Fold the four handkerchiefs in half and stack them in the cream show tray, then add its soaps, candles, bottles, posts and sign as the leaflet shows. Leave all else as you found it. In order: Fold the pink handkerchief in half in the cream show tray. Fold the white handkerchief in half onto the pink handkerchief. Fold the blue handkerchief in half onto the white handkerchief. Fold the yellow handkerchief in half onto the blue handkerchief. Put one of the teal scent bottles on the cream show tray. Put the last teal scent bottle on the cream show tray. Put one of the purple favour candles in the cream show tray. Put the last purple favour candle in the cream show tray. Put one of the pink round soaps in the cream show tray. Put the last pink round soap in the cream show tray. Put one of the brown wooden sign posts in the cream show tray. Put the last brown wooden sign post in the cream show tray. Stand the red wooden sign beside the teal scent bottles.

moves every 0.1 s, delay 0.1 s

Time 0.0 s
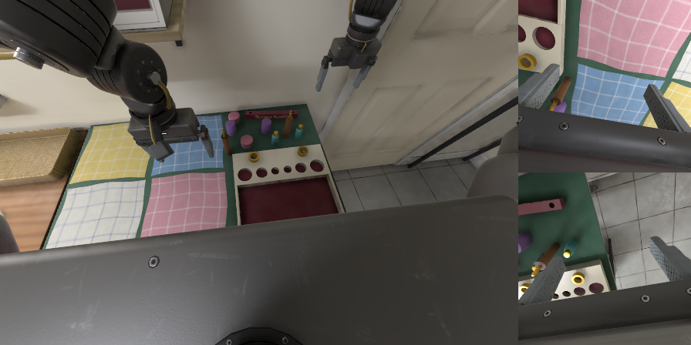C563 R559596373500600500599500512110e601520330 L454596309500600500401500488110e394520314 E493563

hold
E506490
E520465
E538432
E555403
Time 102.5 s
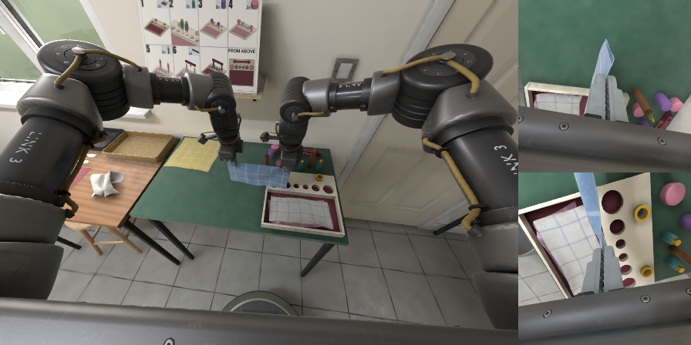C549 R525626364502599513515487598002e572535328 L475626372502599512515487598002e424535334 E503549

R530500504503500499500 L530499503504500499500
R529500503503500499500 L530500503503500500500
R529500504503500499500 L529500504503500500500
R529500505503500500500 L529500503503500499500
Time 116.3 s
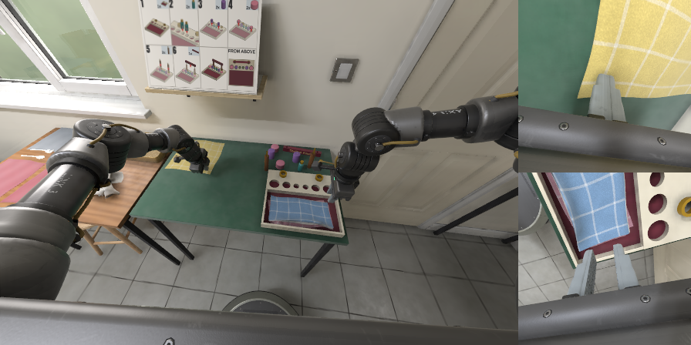C549 R562634339502599510515490598024e613539316 L432669403505593537514463592000e405569331 E503549

L513502481
L514502480
L515502479
L515502478
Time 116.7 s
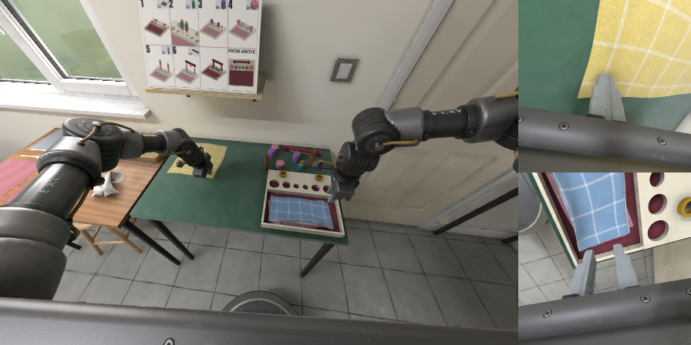C549 R562634339502599510515490598024e613539316 L437669396505593537514463592000e403568330 E503549

L515502478
L516502477
L517502476
L518502476e502498501
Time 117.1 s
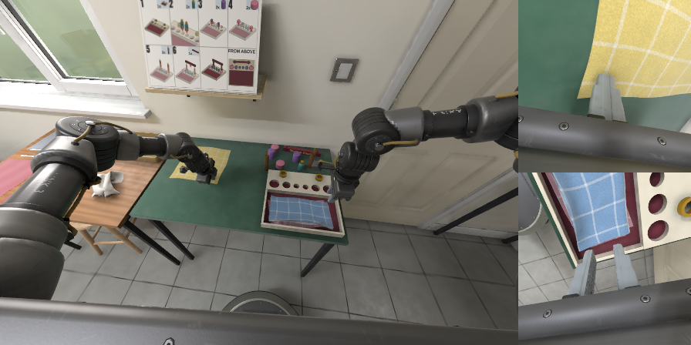C549 R562634339502599510515490598024e613539316 L443669388505593537513463592000e401567330 E503549

L518502475e505499502
L518502474e505499502
L518502474
L518502474
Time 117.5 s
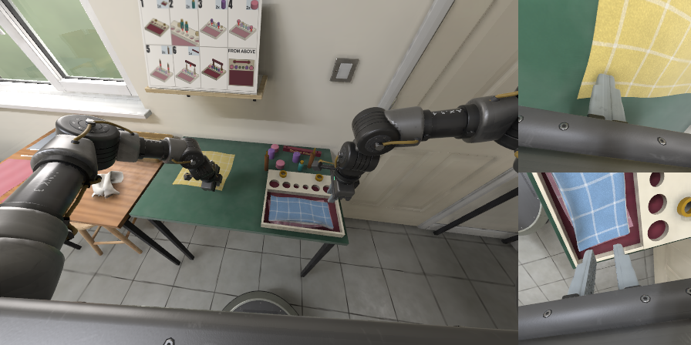C549 R562634339502599510515490598024e613539316 L450669379505593537513463592000e402566331 E503549

L518502474
L519502474
L519502474
L518502475
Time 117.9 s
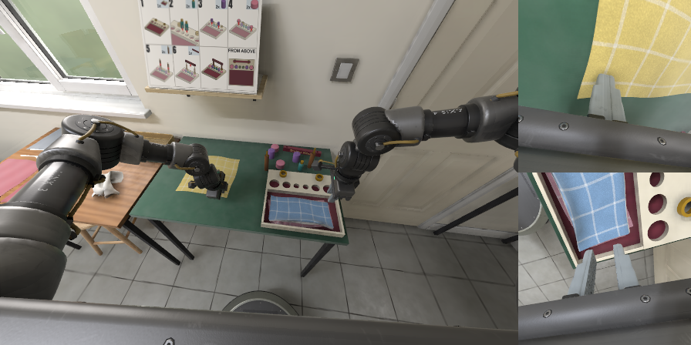C549 R562634339502599510515490598024e613539316 L457669368505593537513463592000e405567331 E503549

L518502475
L517502475
L517502476e516502504
L517502476
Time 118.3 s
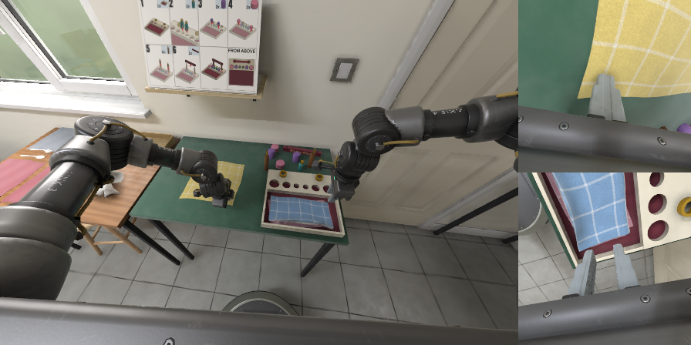C549 R562634339502599510515490598024e613539316 L465669358505593537513463592000e411569333 E503549

L517502476
L516502477
L515502479
L514502479
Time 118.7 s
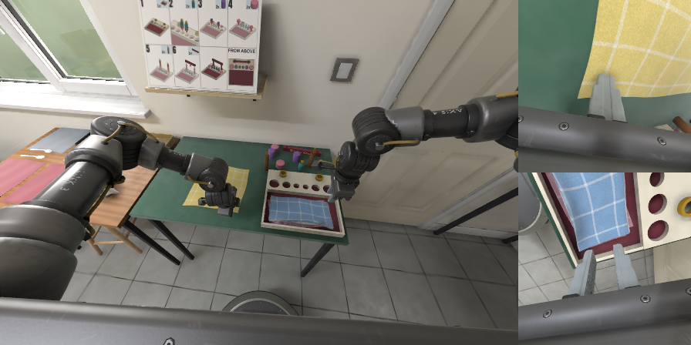C549 R562634339502599510515490598024e613539316 L471669350505593537513463592000e416570334 E503549

L514502480
L513502481
L512502483
L511502484
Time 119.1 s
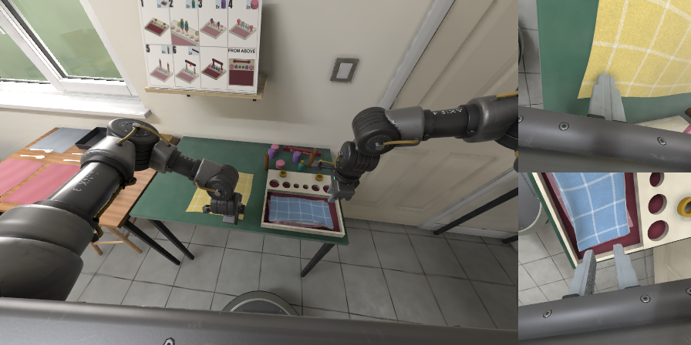C549 R562634339502599510515490598024e613539316 L476669342505593537513463592000e423571335 E503549

L511502485e515501502
L509502487
L508502489
L505502492
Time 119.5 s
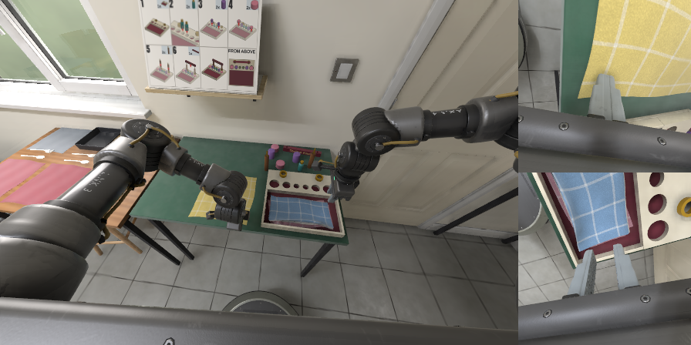C549 R562634339502599510515490598024e613539316 L481669337505593537513463592000e431572335 E503549

hold
hold
hold
R492500502 L500498498
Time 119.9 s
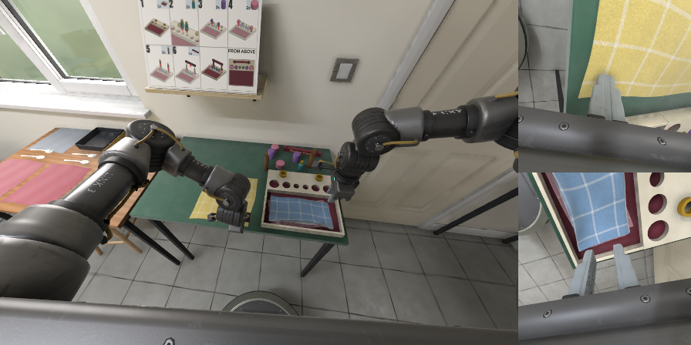C549 R562634339502599510515490598024e613539316 L482669335505593537514463592000e432573335 E503549

R483500503499500500500 L500494498
R477501504498500500500 L497487501
R474501505 L493482502
R472502506499500501500 L491483503498500500500
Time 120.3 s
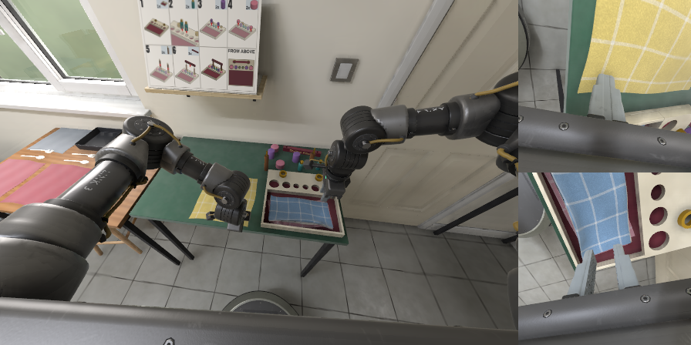C549 R553634341502600508515492599024e605539320 L480664335505593536514464592000e430569336 E503549

R470503506498500501516 L490486504497500500540
R469504507498500500500 L488490505494501501500
R466504508498500500500e467500512 L486492507492501501500
R465505508 L483495510490500502500
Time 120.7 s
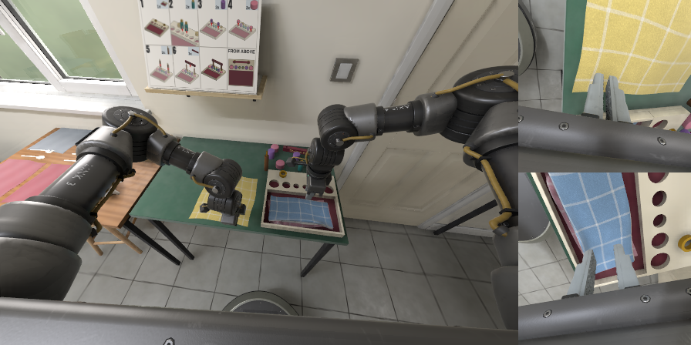C549 R540636344501600505515495599039e592541325 L475659337505596528515471595020e422563336 E503549

R464506508498499501500 L482495512489500502500
R464507509498499501500 L482495515489500501500
R464508510498500501500 L481496516489500501500e482491496
R464508509498500500500 L479498518489500502500e485492497
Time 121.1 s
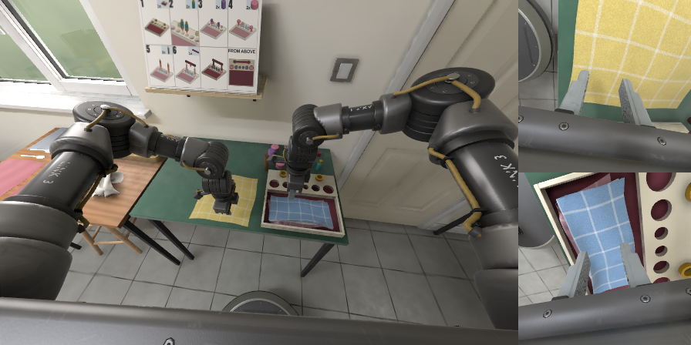C549 R524640348500600502515498599040e577545329 L467658343502599513515487598040e413560334 E503549

R464509509498500500500 L478498518489500502500e489492497
R465510509 L476499518491500501500
R466510510 L477498520494500501500
R468514509 L476500519
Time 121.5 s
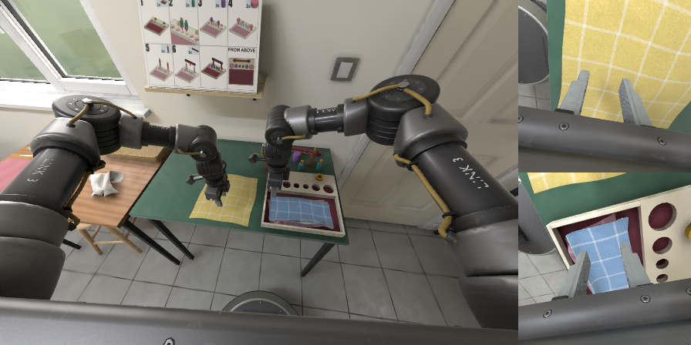C549 R511642351500600500515500599040e565547330 L459656350501600500516500599040e409557333 E503549

R470516509 L475501519
R472518509 L475501520
R473518510 L476501520
R476518509 L477501518
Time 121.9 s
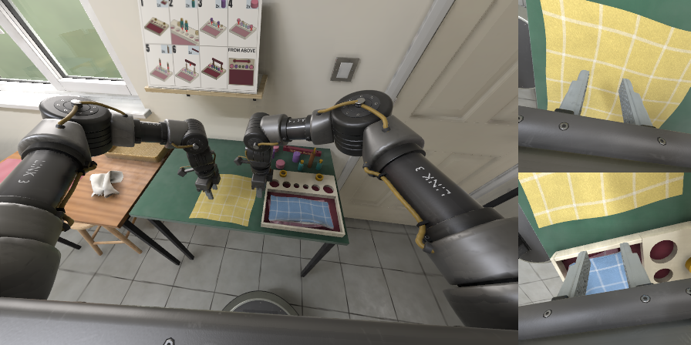C549 R497650356500600500515500599040e546555329 L447657360500600499515501599040e403557331 E503549

R478516508 L479502517
R481515506 L482502515
R484513506 L485502512
R492508503 L491501507
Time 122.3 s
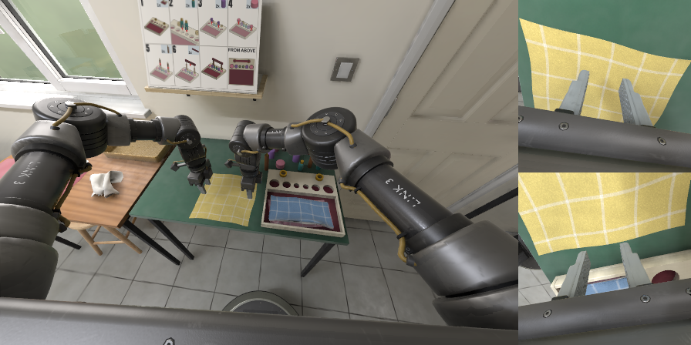C549 R489657359500600500515500599040e534562325 L439658366500600499516501599040e401557331 E503549

R497502501 L497500503
hold
hold
hold
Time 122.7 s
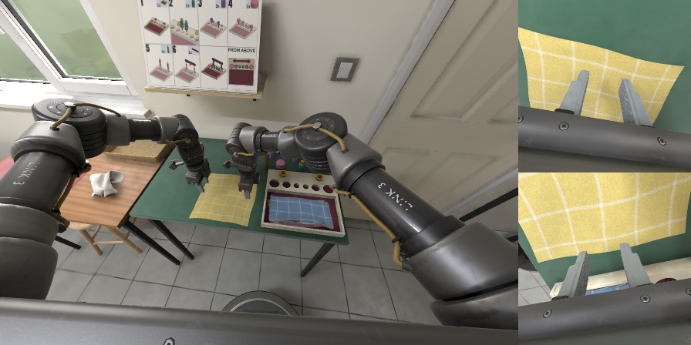C549 R488657359500600500515500599040e532562325 L438658367500600499515501599040e401557331 E503549

hold
R500505500 L500504500
R501509500 L500508500e503503501
R501513500 L500512500e504505501
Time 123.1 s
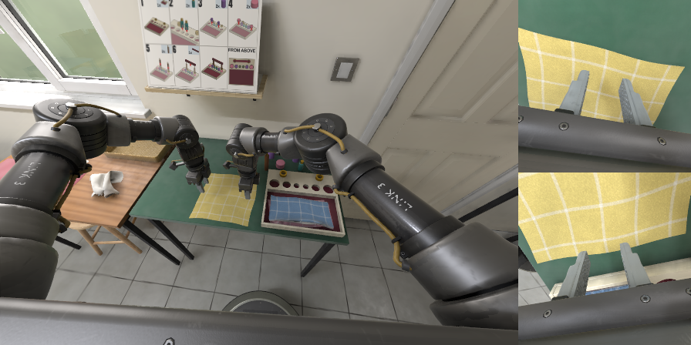C549 R488659359500600500515500599040e532563325 L438659367500600499515501599040e401558331 E503549

R500515500 L501514500
R500516499 L500515500501499500500
R501515500 L500514500
R500513500 L500513500
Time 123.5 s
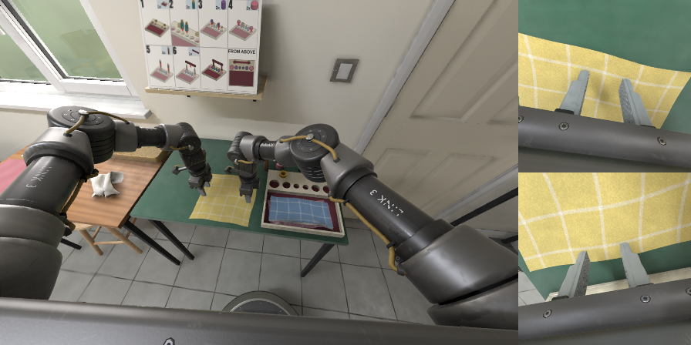C549 R488667359500600500515500599040e530569323 L438667367500600500515500599040e403563331 E503549

R500510500 L500510500
R500508500 L500507500
R500505500 L500505500
R500503500 L500504500
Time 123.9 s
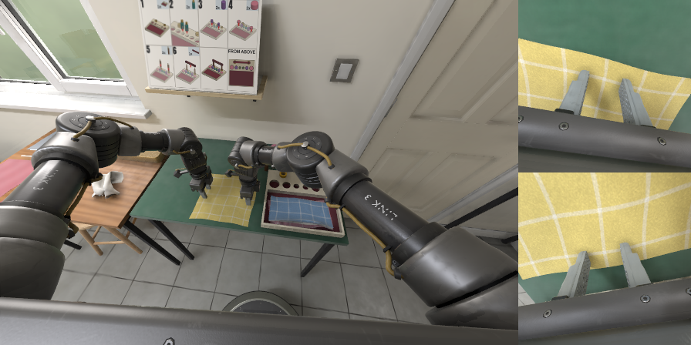C549 R488670359500600500515500599040e529572323 L438670367500600500515500599040e403565331 E503549

R500503500 L500503500
hold
R501503500
hold
hold
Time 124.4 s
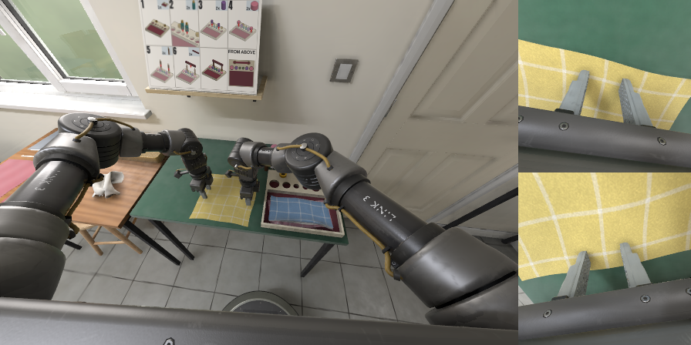C549 R488670359500600500514500599040e529573323 L438670368500600500515500599040e404566331 E503549

R501503500499501500496 L500503500500500500496
hold
R500503500500500500500
R500503499
hold
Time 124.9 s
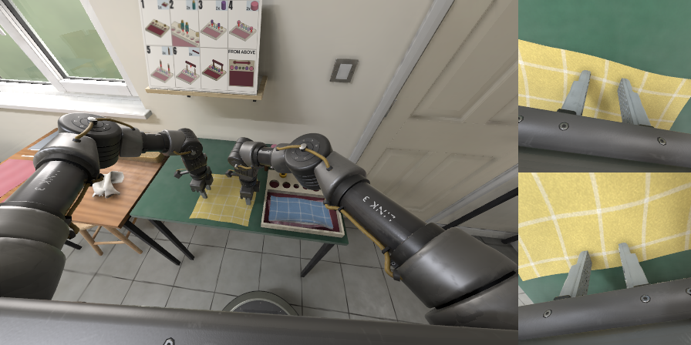C549 R488670360500600500515500599037e528573323 L438670368500600500515500599037e404566332 E503549

hold
R500503500499500500496 L500502500500500499495
hold
hold
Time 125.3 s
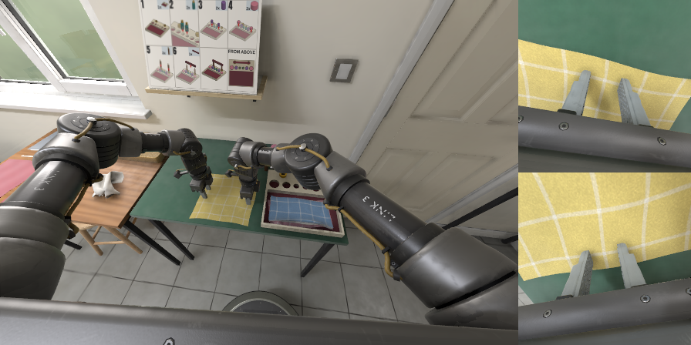C549 R488670360500600500515500599033e528573322 L438670368500600500515500599034e403566331 E503549

hold
R500503499500500500495 L500503501500500500495
hold
hold
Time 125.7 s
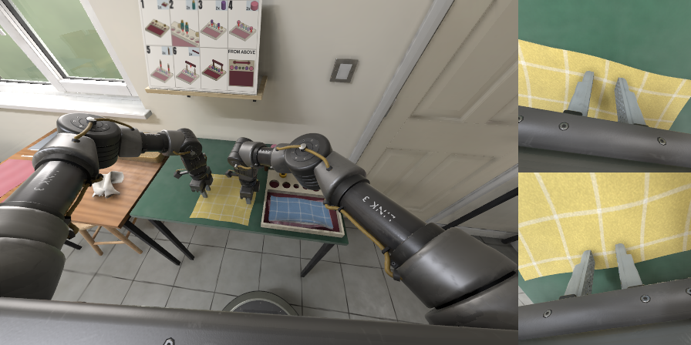C549 R488670360500600500515500599028e528573322 L438670368500600500515500599029e403566331 E503549

R500503500499500501496 L500503500500500500495
hold
hold
R500503500500500500496 L500503501500500500495
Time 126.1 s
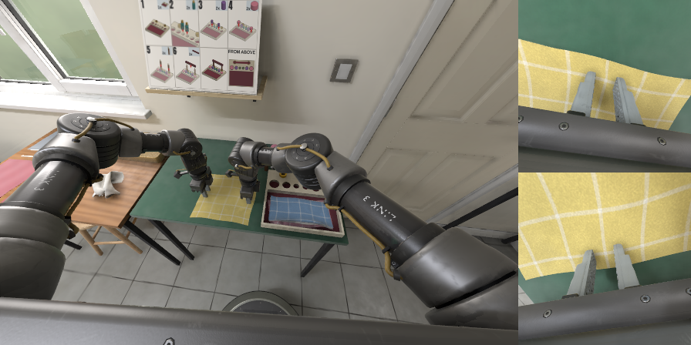C549 R488670360500600500515500599025e529573323 L438670368500600500514500599024e403566331 E503549

hold
hold
R501503500500501500495 L500502501500500500495
hold
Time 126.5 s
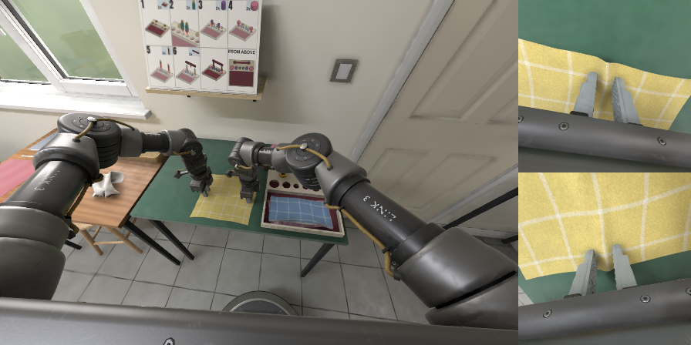C549 R488670359500600500515500599017e529573323 L438670368500600500514500599016e403566331 E503549

hold
hold
R500503500499500500495 L500503500500500499496
hold
hold
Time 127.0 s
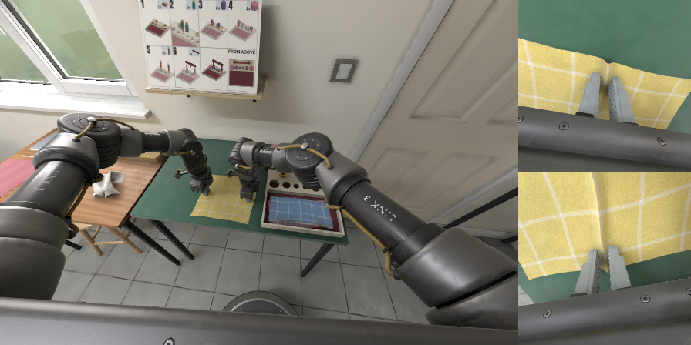C549 R488670359500600500515500599013e528573323 L438670368500600500514500599013e403566331 E503549

L500503501500500500497
R501503500500500500497 L500503501500500500496
R501503500500500500497
R500503499500500500497
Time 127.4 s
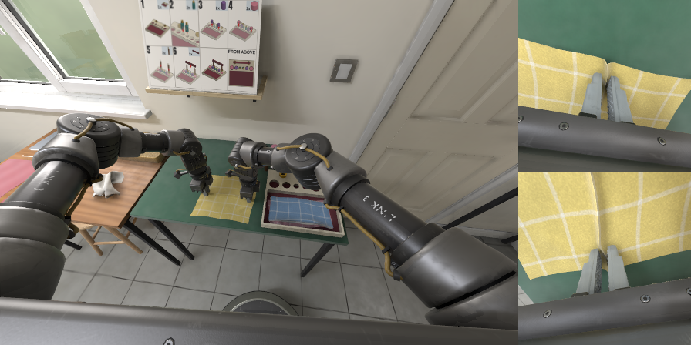C549 R488670360500600500515500599010e529573323 L438670368500600500514500599009e403566331 E503549

hold
R500503500499500500504
R500503500499500500495 L500503500500500500497
R500503500500500500497
